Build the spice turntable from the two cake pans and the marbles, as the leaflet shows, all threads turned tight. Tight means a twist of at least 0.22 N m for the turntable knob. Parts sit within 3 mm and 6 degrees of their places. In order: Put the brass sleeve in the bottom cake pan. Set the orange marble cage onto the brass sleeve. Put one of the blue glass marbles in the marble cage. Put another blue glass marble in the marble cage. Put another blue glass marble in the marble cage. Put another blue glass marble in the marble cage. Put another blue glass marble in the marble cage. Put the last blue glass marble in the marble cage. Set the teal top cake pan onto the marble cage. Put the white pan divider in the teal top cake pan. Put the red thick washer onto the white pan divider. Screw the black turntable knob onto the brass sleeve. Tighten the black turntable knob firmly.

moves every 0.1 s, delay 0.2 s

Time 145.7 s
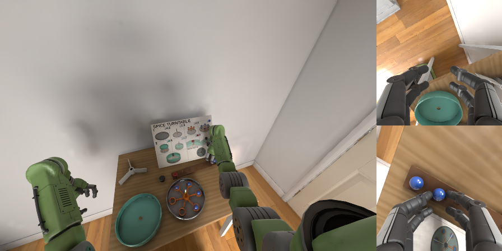C538 R543682389500600500437500422024t518480647i518520647m482520646r482478646e545622311 L382658312500600500515500599042t519529646i518471646m482471646r482529646e429617254

R500492498t500517493i500476489m500479490r500521491
R499485495500502500500t500513494i500480491m500485493r500515494
R495483482500507500500t500513496i500483494m500495499r500505499
R491484468500512500500t500510497i500487496m500501501r500499501
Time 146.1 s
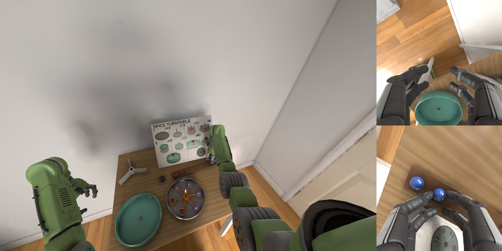C538 R543681388500600500437500422020t518482646i518518646m482507642r482492642e545622311 L382658312500600500515500599042t519529646i518471646m482471646r482529646e429617254

R488487456500515500500t500508498i500489497m500502502r500498502
R486488451499517500500t500506498i500491498m500505502r500496502
R485491448499518500500t500505498i500493498m500506502r500494502
R485492448499519500500t500504499i500494498m500506502r500494502
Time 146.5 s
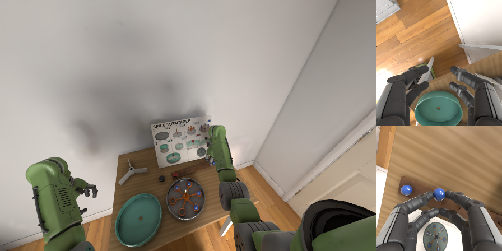C538 R540675377500600501427501432020t518482647i518518646m482507642r482492643e544627301 L382658312500600500515500599042t519529646i518471646m482471646r482529646e429617254

R485493448499519500500t500503499i500495499m500505502r500494502
R484494448499519501500m500504501
R483495447498518501500t500502499i500496499m500503501r500497501
R482495448498518500500i500496499m500503501
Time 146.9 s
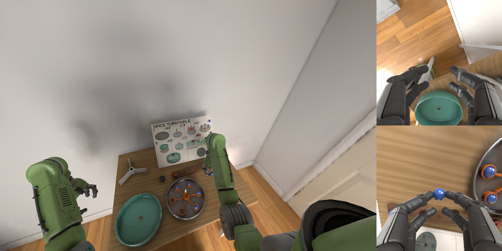C538 R534671356500600501411501454021t518482647i518519647m482513645r482486645e542634283 L382658312500600500515500599042t519529646i518471646m482471646r482529646e429617255

R481495449499518500500i500497499r500498500
R479496449499519500500i500496499m500501500r500499500
R476497451499519500500t500504499i500494498m500498499r500501499
R472499454499519501500t500505499i500492498m500496499r500503499
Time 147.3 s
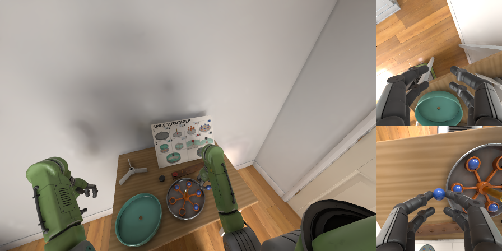C538 R526668335500600501402501479022t518481647i518519647m482516646r482483646e542635265 L382658312500600500515500599042t519529646i518471646m482471646r482529646e429617255

R466502459499518501500t500506498i500491497m500496499r500504499
R460505466499518501500m500497499
R457509480499517501500t500505499i500493498m500499500r500501500
R457512494499516501500t500504499i500495498m500502500r500498500
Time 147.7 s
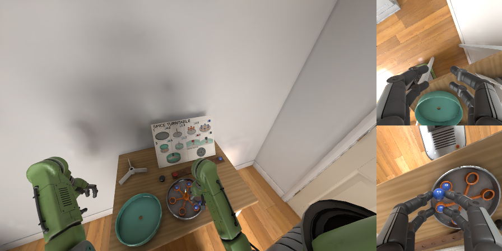C538 R514668317500600501400500506021t518482647i518519647m482514645r482485645e545634252 L382658312500600500515500599042t519529646i518471646m482471646r482529646e429617256

R466510502499513501500t500503499m500503501r500497501
R477507505499509501500i500496499m500503501r500497501
R489504503t500502499i500497499m500503501
Rr500498500
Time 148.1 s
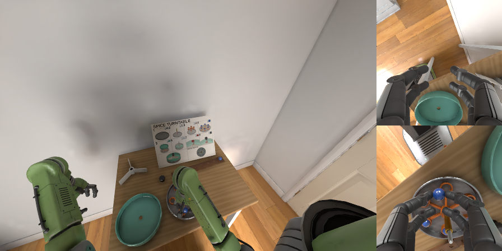C538 R496672313500600500404500530021t518481647i518519647m482514645r482484645e540638257 L382659312500600500515500599042t519529646i518471646m482471646r482529646e429617255

hold
Rt500504499i500494499m500499500r500501500
Rt500506498i500492497m500495499r500504499
Rt500507498i500490497m500494498r500506498
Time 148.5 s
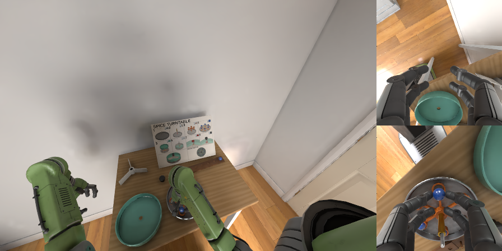C538 R494673313500600500405500531022t518481647i518519647m482517646r482482646e540638258 L382658312500600500515500599042t519529646i518471646m482471646r482529646e429617255

Rt500506498i500491497m500496499r500504499
Rt500505499i500494498m500501500r500501500
R501499499t500504499i500495498m500503501r500497501
Rt500503499i500496499m500504501r500496501
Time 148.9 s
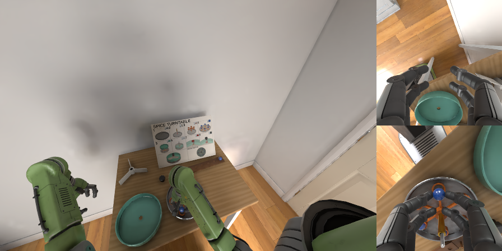C538 R494673313500600500405500531021t518482647i518518647m482512645r482487644e540638258 L382658312500600500515500599042t519529646i518471646m482471646r482529646e429617255

R501500499i500496499r500496501
R501505500t500502499i500497499m500503501r500497501
R501509500
R502511500t500503499i500496499m500501500e502505498
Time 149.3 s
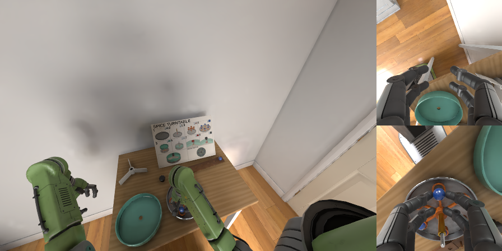C538 R494673313500600500405500531022t518481647i518519647m482515645r482484645e540638258 L382658312500600500515500599042t519529646i518471646m482471646r482529646e429617255

R501512500t500503499m500499500r500501500e502503498
R501511499t500501500i500499500m500499500r500501500e502502498
R501509499t500499500i500501500m500501500r500499500
Rt500498500i500501500m500502500r500498500
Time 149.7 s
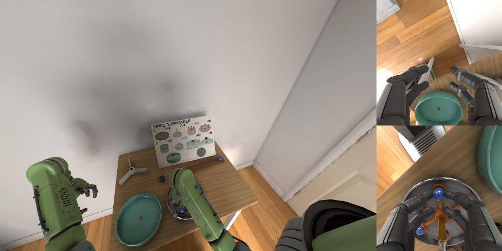C538 R494678314500600500405500531022t518481647i518519647m482516646r482482646e540640257 L382659312500600500515500599042t519529646i518471646m482471646r482529646e429617255

Rt500498500i500502500m500503500r500497500
Rt500497500i500503500m500503500r500497500
Rt500494500i500506500m500507500r500494500
Rt500493499m500507500r500494500
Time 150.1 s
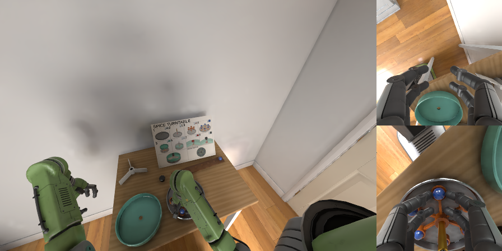C538 R494680314500600500405500531025t518480647i518520647m482518646r482481646e541641257 L382658312500600500515500599042t519529646i518471646m482471646r482529646e429617255

Rt500496500
R501500499t500499500m500504501
R501496499
R501487499500501500500
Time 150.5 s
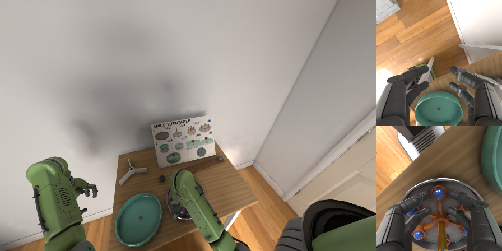C538 R494680314500600500405500531037t518473646i518526647m482524646r482475646e541641257 L382658312500600500515500599042t519529646i518471646m482471646r482529646e429617255

R500475501500502500500
R499462504500504500500
R500454510500506500500
R504454521500508499500
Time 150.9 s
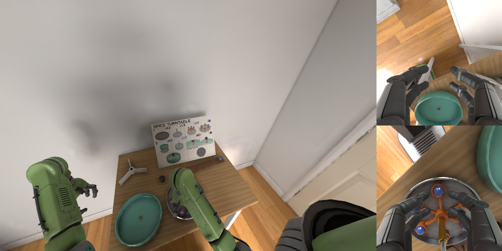C538 R494675314500600500405500533037t518473647i518526647m482526647r482474646e540638258 L382658312500600500515500599042t519529646i518471646m482471646r482529646e429617255

R510463533500508499500
R518477543501508500500e493473523 Le500501500
R526492547501507501500
R532502546501508500500
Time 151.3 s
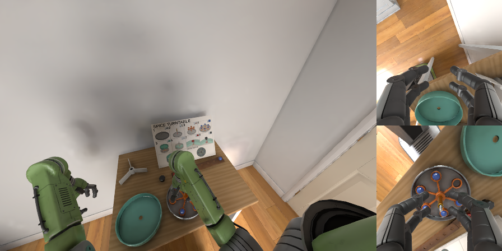C538 R496657323501600499409501542037t518473647i518526647m482526647r482474646e537622264 L382658312500600500515500599042t519529646i518471646m482471646r482529646e429617256

R535508544501508500500e501502527
R537511542501508500500e504500526
R538513541501507500500e506499526
R538513540501507500500e507500526
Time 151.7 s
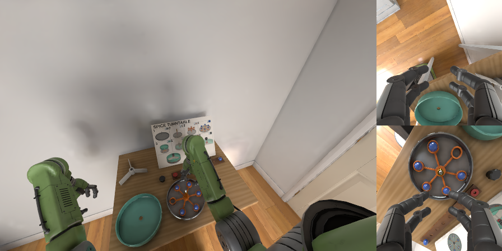C538 R508658342500600499415501552037t518473647i518526647m482526647r482474646e536619274 L382659312500600500515500599042t519529646i518471646m482471646r482529646e429618255

R539514539502508500500e508501526
R540514539502508500500e509502528 Le499500501
R541513538501508500500
R541511538501508500500
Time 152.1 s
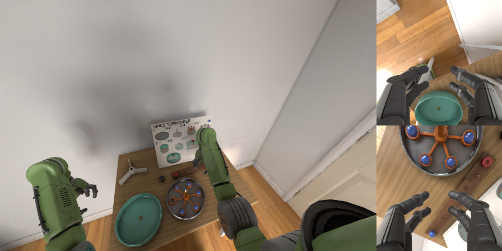C538 R524662359500600499421501561037t518473647i518526647m482526647r482474646e539618286 L382658312500600500515500599042t519529646i518471646m482471646r482529646e429617255

R541510538502507499500
R542509537502507499500
R542508536501508500500
R541505536501508500500
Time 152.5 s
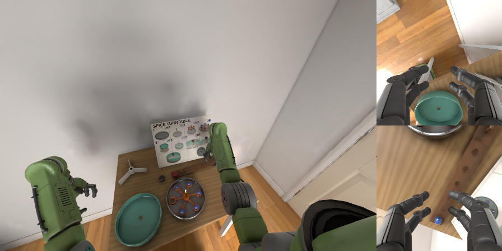C538 R541667374500600499428501570037t518473647i518526647m482526647r482474646e544616299 L382657312500600500515500599042t519529646i518471646m482471646r482529646e429616255

R536502532502506500500
R527500523502505499500
R517499513
R507498506
